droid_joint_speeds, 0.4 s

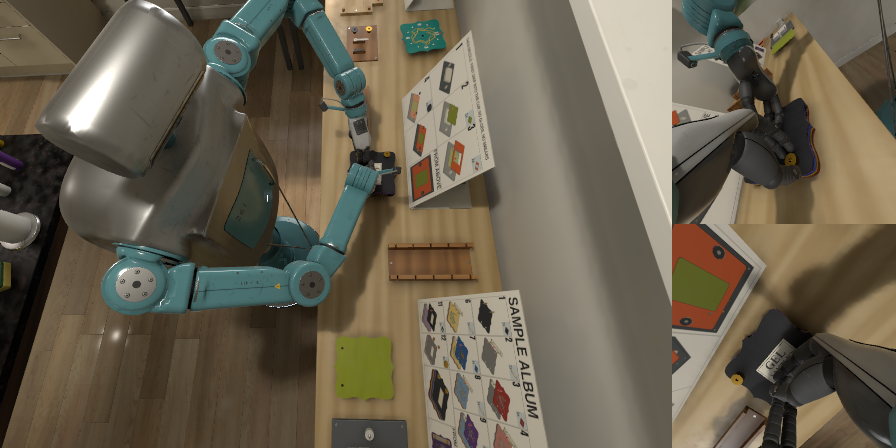R joints 65 -9 -83 73 -116 62 -16, 399 239 881, -5 92 -39, 2 -39 -92, 5, tips 16 37 125, 21 57 125, 4 57 125. L joints 69 84 -94 124 82 -31 -22, 353 290 863, 0 2 -100, -55 83 2, 22, tips 16 -28 125, 24 -64 125, 7 -65 126. Torso joints 316. Base. Camera 439 -230 1718, -12 30 -95, 98 20 -6

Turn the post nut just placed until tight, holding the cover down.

[0.00, 0.00, 0.00, 0.00, 0.00, 0.00, 0.00, 0.87, 0.000, 0.000, 0.000, 0.000, 0.000, 0.000, 0.000, 0.000, 0.000, -0.25, 0.05, 0.08, 0.36, -1.81, -0.21, 2.47, 1.00, -0.002, -0.015, 0.000, 0.000, 0.017, 0.000, 0.000, 0.015, -0.001, 0.000, 0.000, 0.000, 0.000]
